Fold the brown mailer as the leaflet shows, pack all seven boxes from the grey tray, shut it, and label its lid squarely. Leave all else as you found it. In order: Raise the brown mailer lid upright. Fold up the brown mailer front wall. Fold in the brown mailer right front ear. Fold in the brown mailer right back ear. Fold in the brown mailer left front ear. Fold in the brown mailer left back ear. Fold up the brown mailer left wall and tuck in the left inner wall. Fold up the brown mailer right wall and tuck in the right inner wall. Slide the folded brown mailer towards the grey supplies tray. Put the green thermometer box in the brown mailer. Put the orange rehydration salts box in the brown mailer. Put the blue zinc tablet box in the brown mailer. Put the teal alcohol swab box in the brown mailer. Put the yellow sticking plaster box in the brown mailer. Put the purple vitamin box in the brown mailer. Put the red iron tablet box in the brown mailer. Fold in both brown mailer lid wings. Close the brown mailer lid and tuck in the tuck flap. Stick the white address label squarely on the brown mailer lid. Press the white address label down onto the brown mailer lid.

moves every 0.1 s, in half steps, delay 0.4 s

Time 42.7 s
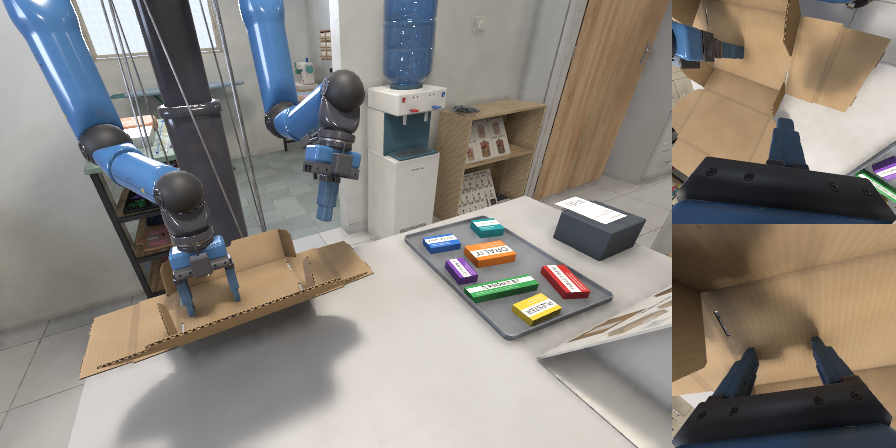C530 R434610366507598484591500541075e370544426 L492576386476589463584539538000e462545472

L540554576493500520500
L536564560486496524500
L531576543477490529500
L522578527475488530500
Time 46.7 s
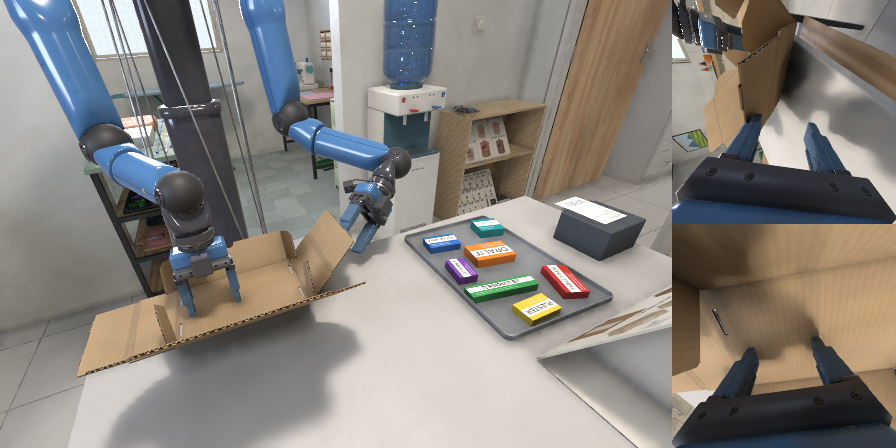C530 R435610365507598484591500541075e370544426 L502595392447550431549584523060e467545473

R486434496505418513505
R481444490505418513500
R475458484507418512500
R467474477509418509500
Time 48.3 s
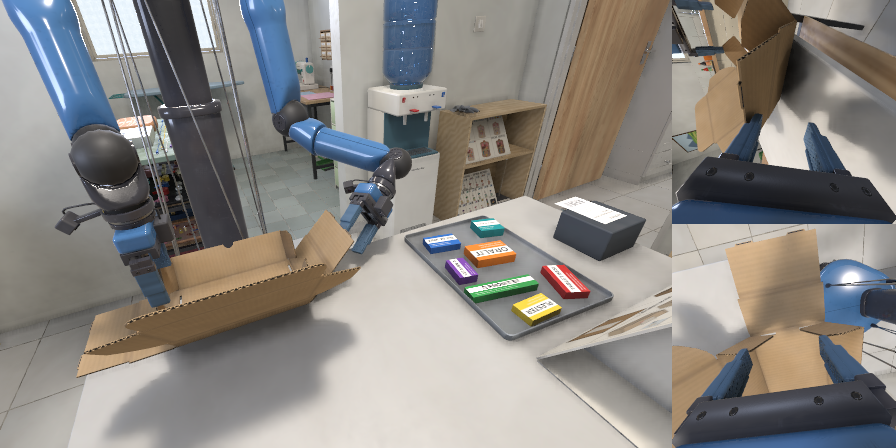C530 R418589360498600503462496593093e370543421 L502595392447550431549584523060e467544473

R517544509504500500471
R522532511
R525522509502500499509
R525522509
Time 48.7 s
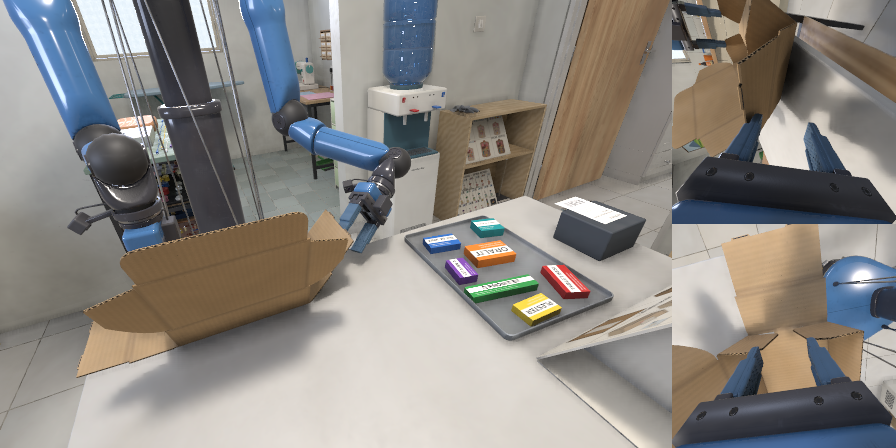C530 R419592361500600498462502593050e369544423 L501595393447549431549584523060e467544473

R520518507
R509514504
R500514500
hold
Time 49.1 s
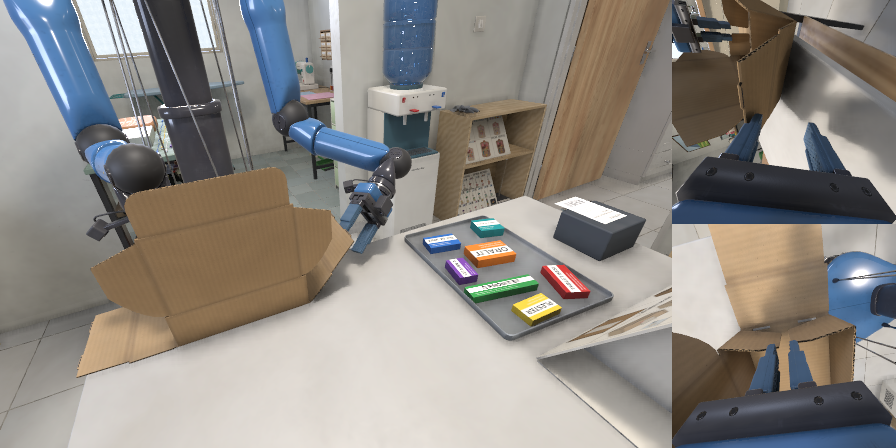C530 R424596363500600499462501592018e371543422 L502595393447549431549584523060e467545473

hold
hold
hold
L480494477500502500512
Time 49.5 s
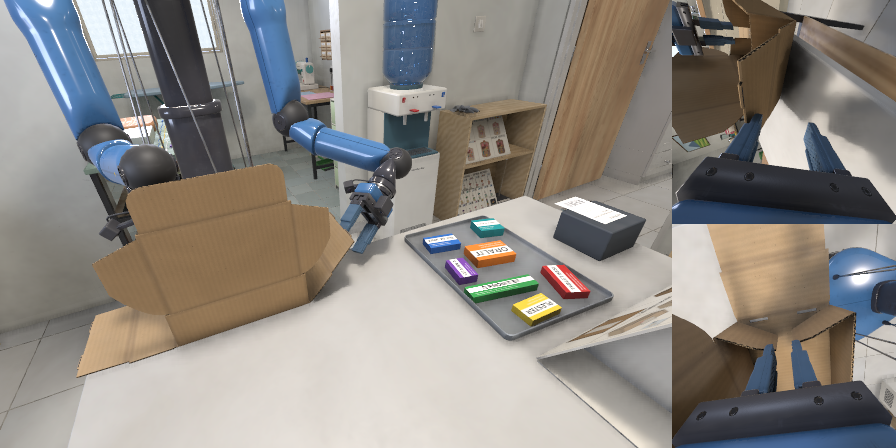C530 R427596364500600499462501592024e372543422 L502595393447549431549584523060e467545473

L460486456500506500523
L448482456
L446482464499502498527
L441484469498498497500
L441486471498496497492
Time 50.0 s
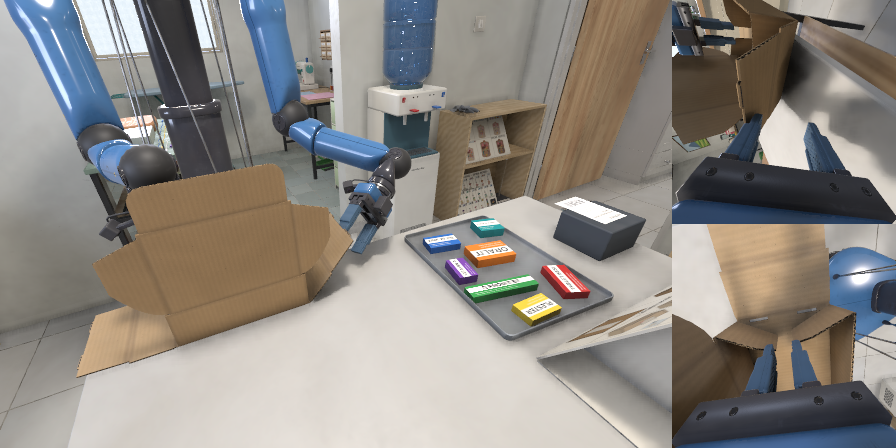C530 R427596364500600499462501592024e372543422 L500594391447549431549584522060e467545473

L440494474499496494500
L440502474502496487479
L446508477508494473500
L458512482512494459476
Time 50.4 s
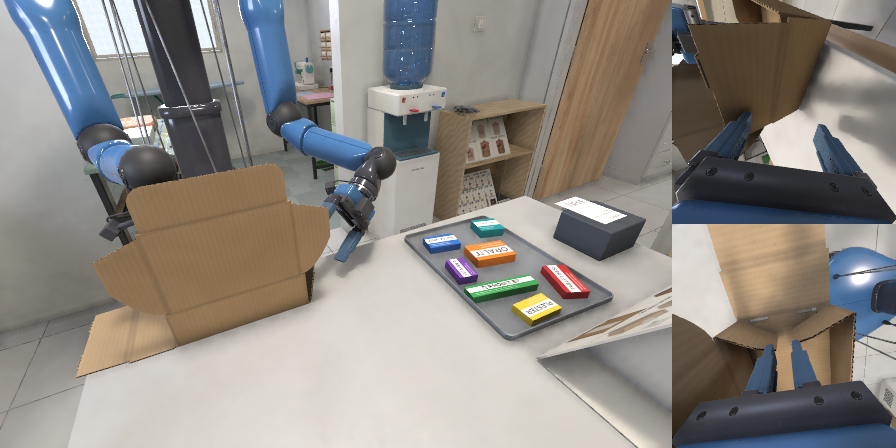C530 R427597364500600499462501592024e372543422 L487590382447550432551583521087e460545476

L471512489515496453500
L484512493516498450476
R497512502503502501500 L493518495518500451500
L496522497521500452496
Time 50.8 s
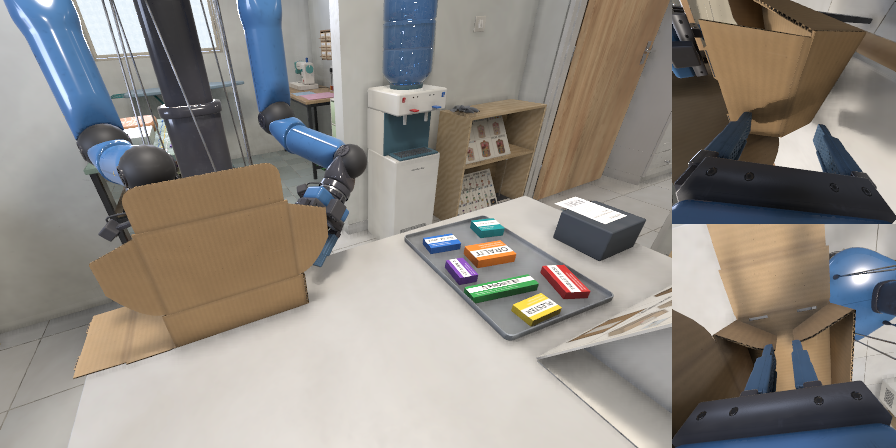C530 R427597364500600499462501592025e372543422 L476591377455558432559576525087e456545481

L496524497521500452500
L499528498519502453492
L504536500519502453500
L511544503520500457492
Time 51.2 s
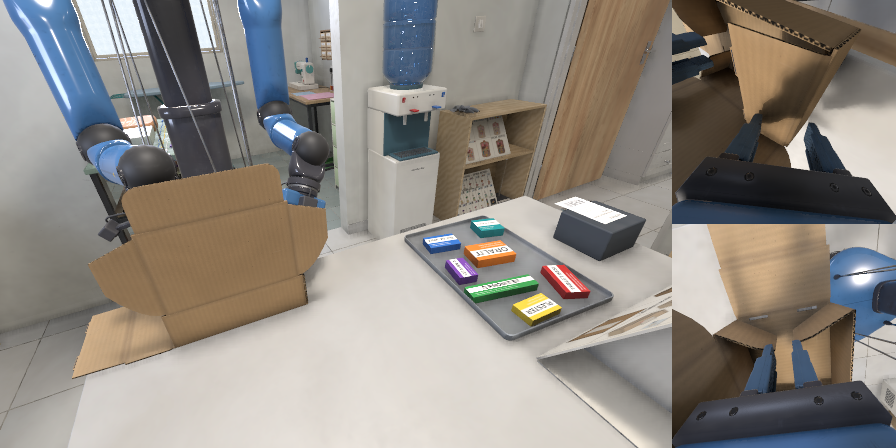C530 R427597364500600499462501593025e372543422 L471593376485579440584543535056e455545486

L516548505515500464500
R498510501 L517546506510500474479
R498502501 L515528506506500485500
R498492501 L509510504503500496490
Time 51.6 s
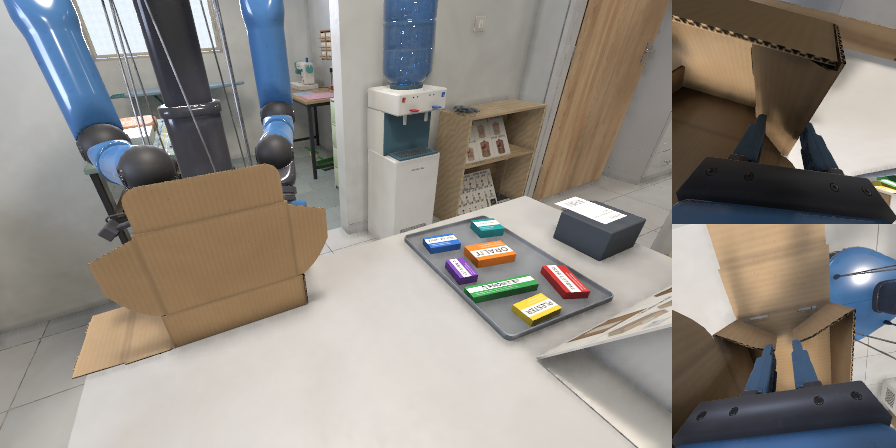C530 R427597364500600499462501593025e372543422 L471600376514586452593506537042e457545483

R498484501 L508506502503500498490
R500478500 L507500501502500499491
R500484500 L505498502499498503491
L505500502498498505492
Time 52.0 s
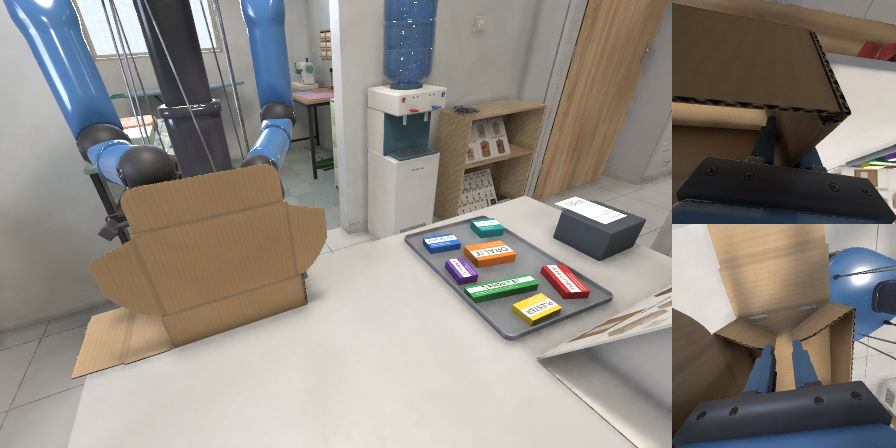C530 R426596364500600499462501593026e372543422 L474606377528586457592489537021e458545481

L503500501498500508492
L504500503498500508493
R502500499 L503500501498498508493
L502498499496500509500
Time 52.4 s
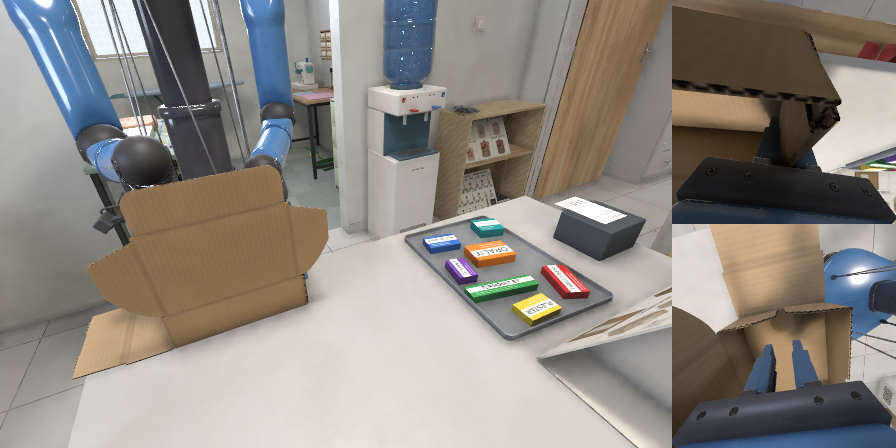C530 R426593364500600500463500593026e372543422 L475606377525586456592493538015e457545482

L499496498
hold
hold
hold
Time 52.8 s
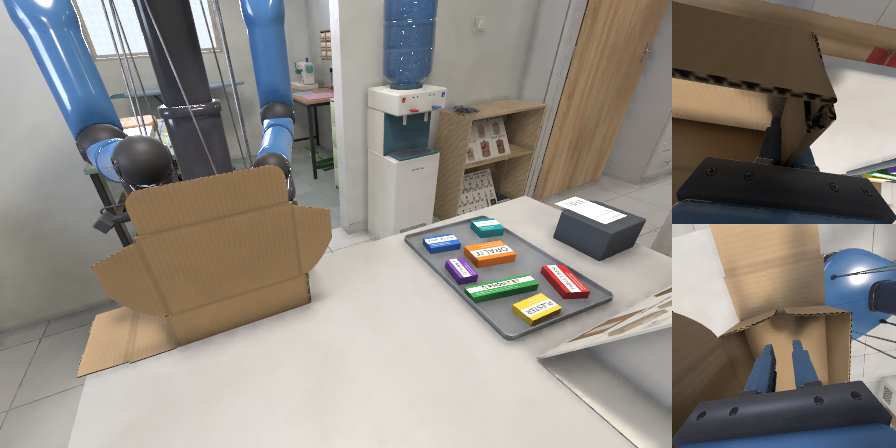C530 R426593364500600500463500593026e372543422 L476607378519587454593499538013e457545483

hold
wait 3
R499498503 L497498504
R497498504
hold
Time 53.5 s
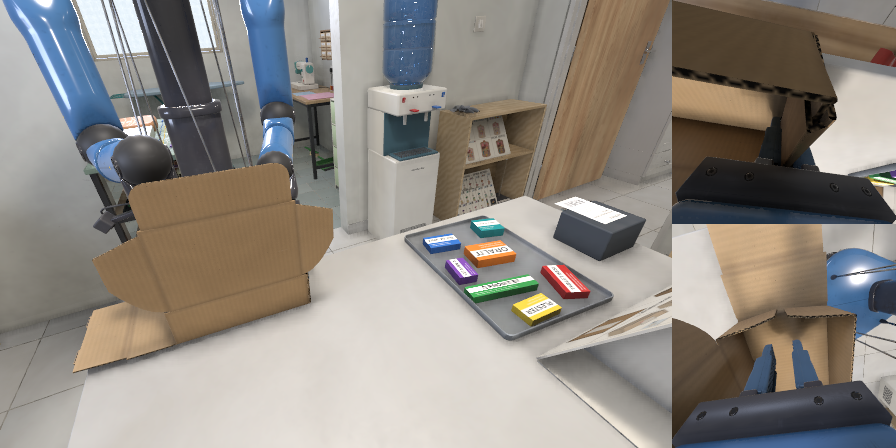C530 R426593364500600500463500593026e372543422 L476606377517587453593502537013e457545484

R500500500
hold
L500500500500500500509
L501502502503500496500
L504502503504500491500
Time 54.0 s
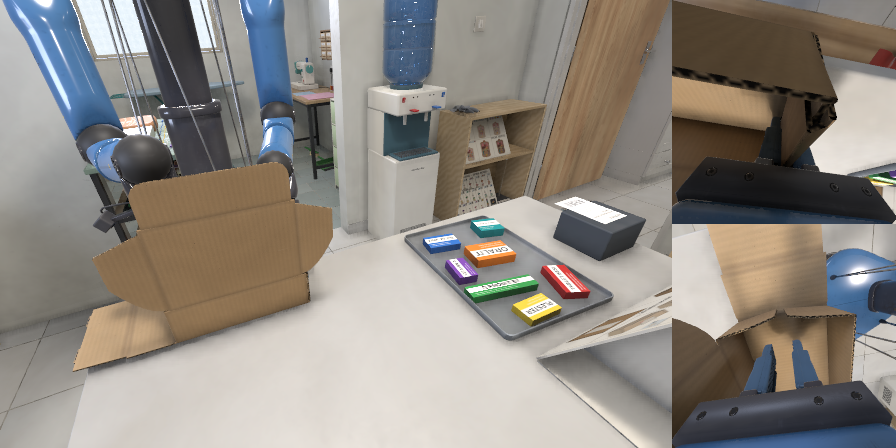C530 R426593364500600500463500593026e372543422 L475606378517587453593502538013e457545484

L504508503502500492500
L501516502
L501522502
L501528502
L501528502
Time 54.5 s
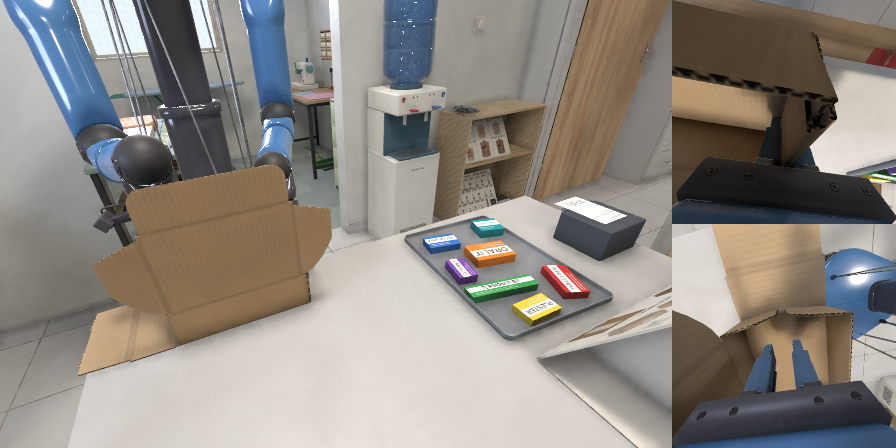C530 R426593364500600500463500593026e372543422 L476606378520587455593498537013e457545484

hold
L501524502
hold
hold
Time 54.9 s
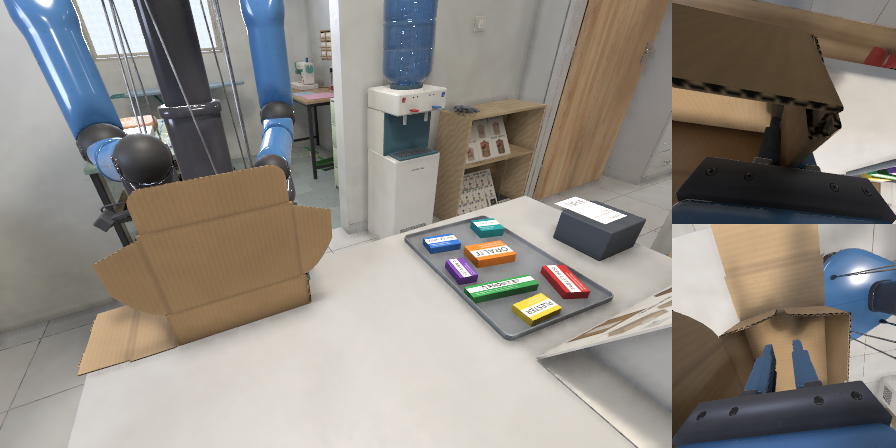C530 R426592365500600500462500593026e372543422 L476608378520587455593498538015e457545482

hold
hold
L501504502498500497516
L501488502498500497522
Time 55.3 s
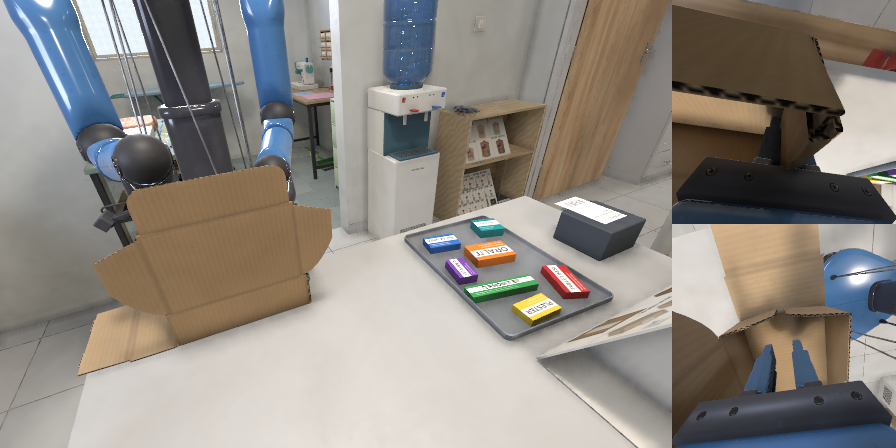C530 R426593364500600500463500593026e372543422 L476608378520587456593498538014e457545482

L497486504500498488500
L493494508504496482500
L495500507503498485500
hold
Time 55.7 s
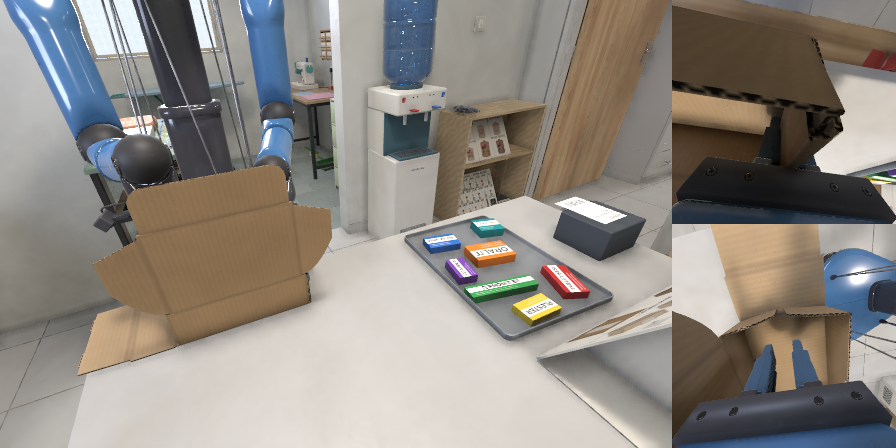C530 R426593364500600500463500593026e372543422 L476608378520588456593498538014e457545482

hold
L502500499500500500490
L500500500500500500490
L500498500500500500490
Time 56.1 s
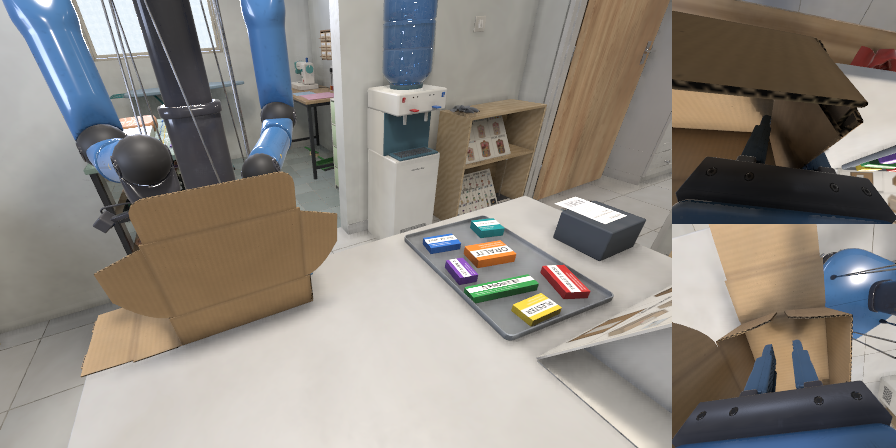C530 R426593364500600500463500593026e372543422 L475607379529586458591489539037e458545483

hold
L500500500500500500490
hold
hold
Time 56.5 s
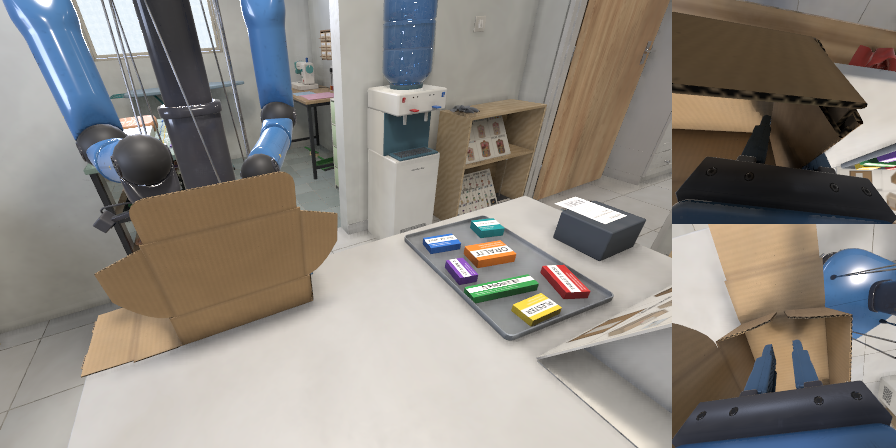C530 R426593364500600500463500593026e372543422 L475607379529586458591488539034e458545483

hold
L500500500501500497491
L500500500501500497491
L501502502500500500492
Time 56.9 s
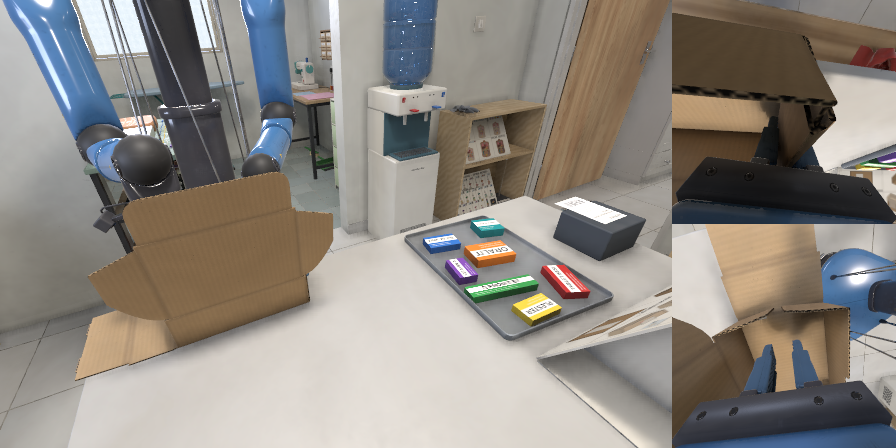C530 R426593364500600500463500593026e372543422 L475607379528586458591489539019e458545483

L501502502499500503492
L503500501497498504492
L503500501497500506500
L503500501497500506500
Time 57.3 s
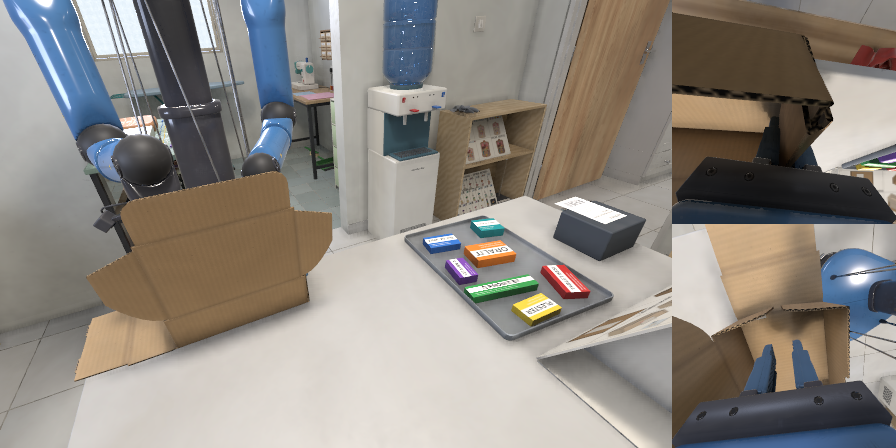C530 R426593364500600500463500593026e372543422 L475606379527586457592491539015e458545483

L503500501498500508500
L500498500496500509500
hold
hold
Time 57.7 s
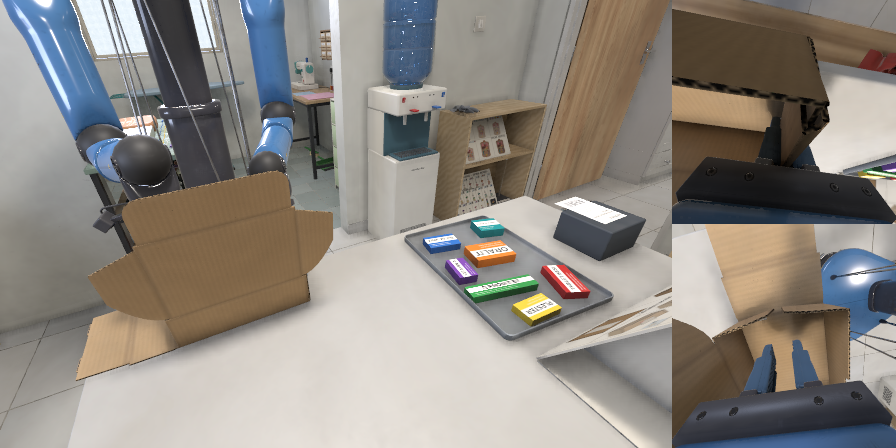C530 R426593364500600500463500593026e372543422 L475606379522587455592497539013e457545485

hold
L504500503503500494509
L508502502506500485500
L505508502503500489500
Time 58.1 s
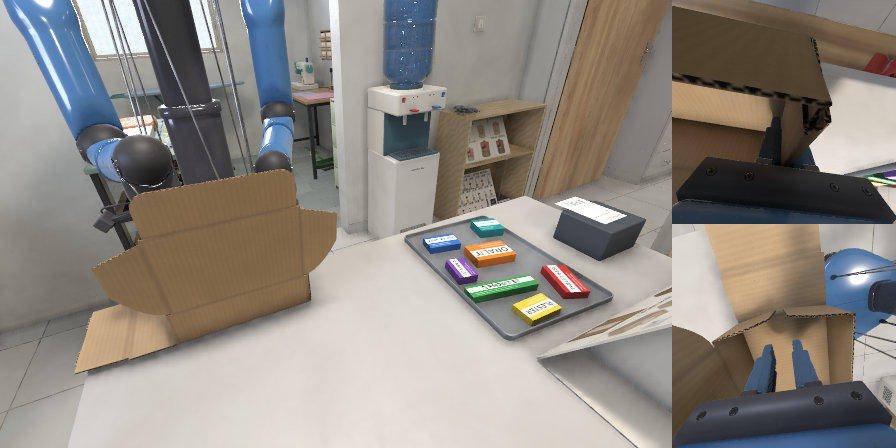C530 R426593364500600500463500593026e372543422 L475606379518587454592502539013e457545486

L504516503
L504520503
L501524502
L501530502503500496500
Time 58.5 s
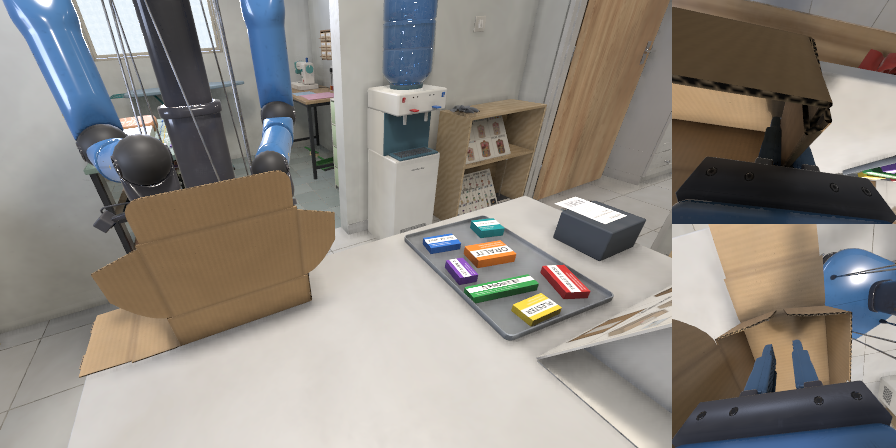C530 R426593364500600500463500593026e372543422 L476607380522587455592497539013e457545485

L501534502
L503534501
hold
hold
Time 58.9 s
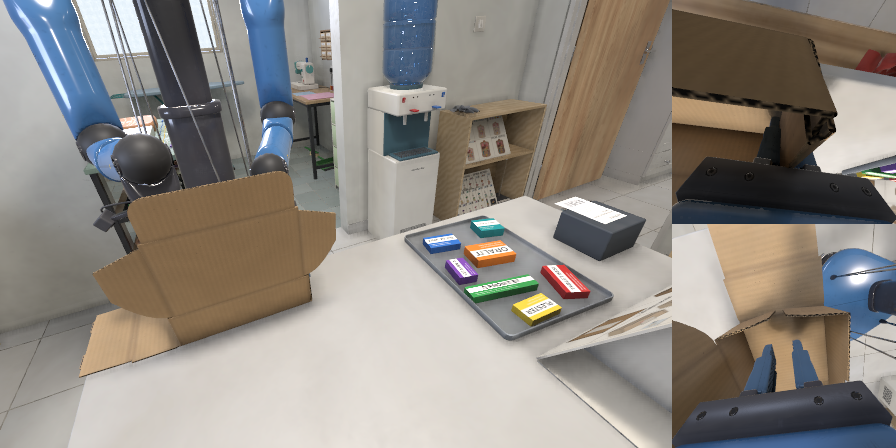C530 R426592365500600500462500593026e372543422 L476608380523587456592496539015e457545484

hold
hold
hold
hold
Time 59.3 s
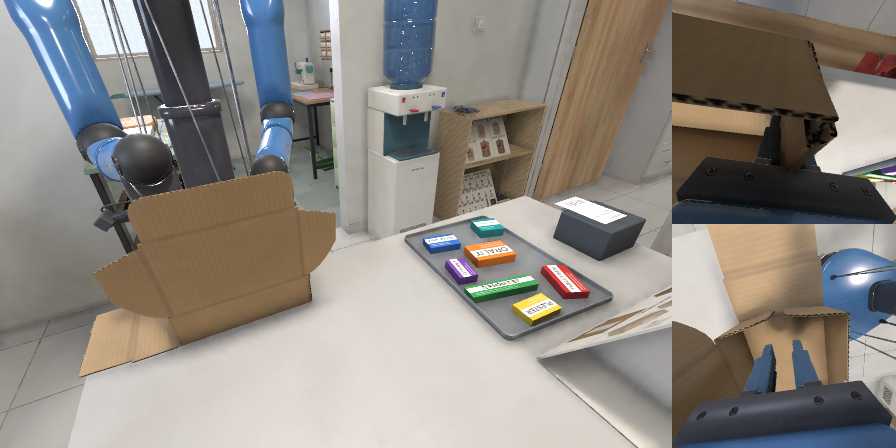C530 R426592365500600500462500593026e372543422 L476608380522587457592496539015e457545483

L503506501498500497515
L503488498499500494521
L505486488499502489500
L503492485501504486500
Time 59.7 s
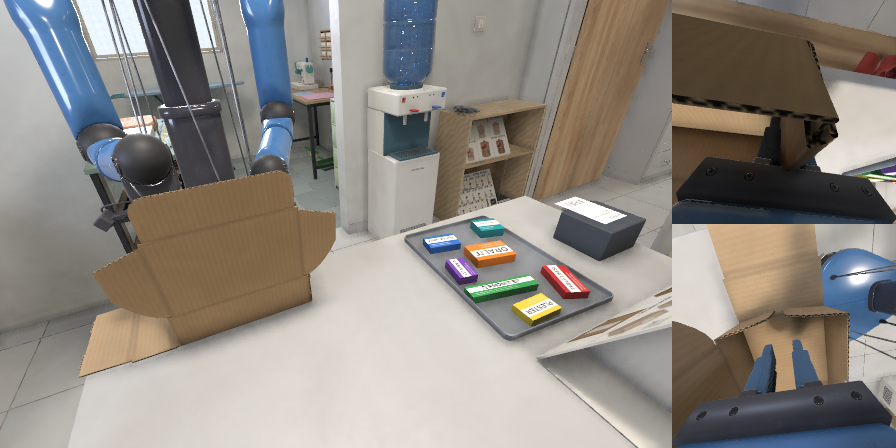C530 R426592365500600500463500593026e372543422 L476608380523587457592496539015e457545483

L501498493502502487500
hold
L502500499499500498500
L502500499500500500490
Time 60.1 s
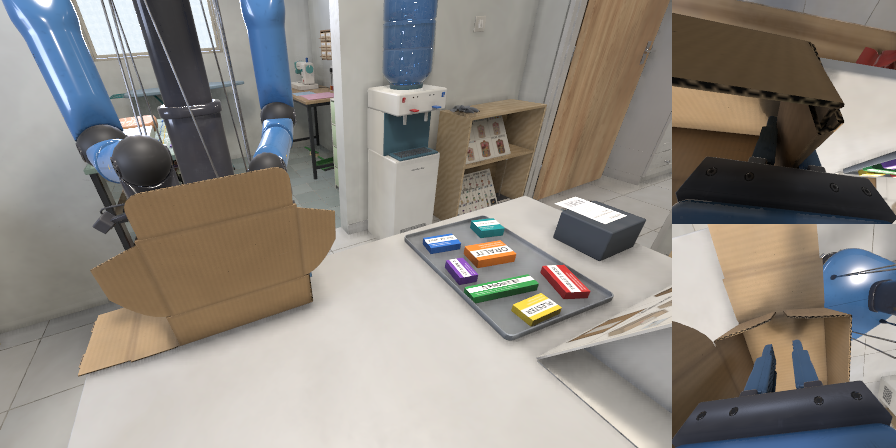C530 R426593364500600500463500593026e372543422 L476607378526587458592491538036e458545482

L500500500500500500490
L500500500499500498490
L500500500499500498490
hold
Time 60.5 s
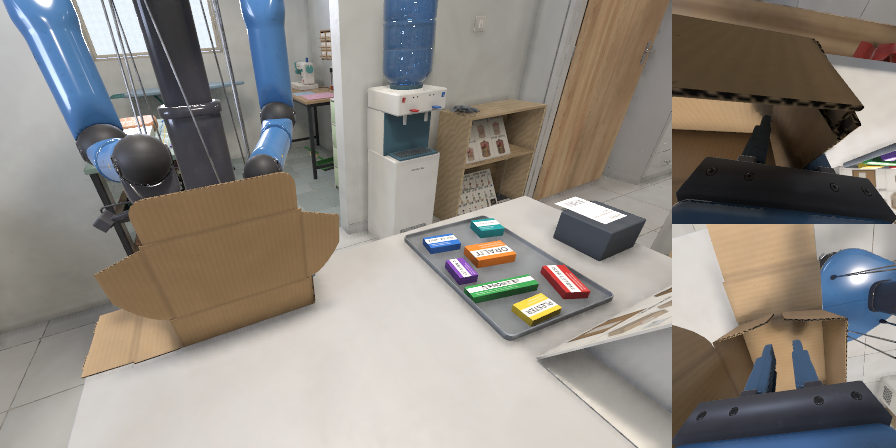C530 R426593364500600500463500593026e372543422 L476607378528586458592488537036e458545482

L500500500500500500497
hold
hold
L500500500502500499491
